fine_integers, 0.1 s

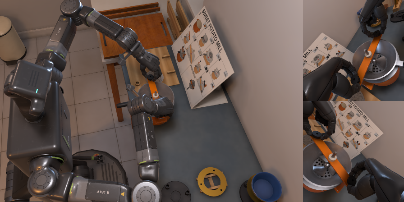R 468 28 154, 3 2 -100, 92 39 4, 21, tips 15 28 124, 23 64 125, 6 64 125, -10 40 58, -21 40 53. L 459 224 154, 3 -1 -100, -84 54 -3, 21, tips 17 -28 124, 23 -65 125, 6 -64 125, -9 -40 59, -21 -39 53. Base. Camera 306 -509 1182, 11 50 -86, 98 -20 1
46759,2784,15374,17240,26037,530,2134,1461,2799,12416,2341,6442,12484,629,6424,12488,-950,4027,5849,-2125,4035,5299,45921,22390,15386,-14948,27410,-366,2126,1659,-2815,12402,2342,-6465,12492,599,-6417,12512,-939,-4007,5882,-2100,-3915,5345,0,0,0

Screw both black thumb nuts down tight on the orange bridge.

46725,2825,15368,21944,22130,442,674,1713,4110,12092,2243,5745,12302,601,5835,12316,-953,4105,5708,-2089,4021,5286,45997,22461,15355,-9461,29815,-428,668,1455,-4111,12097,2252,-5902,12352,599,-5753,12281,-1042,-4112,5718,-2096,-4015,5186,-1,-4,1
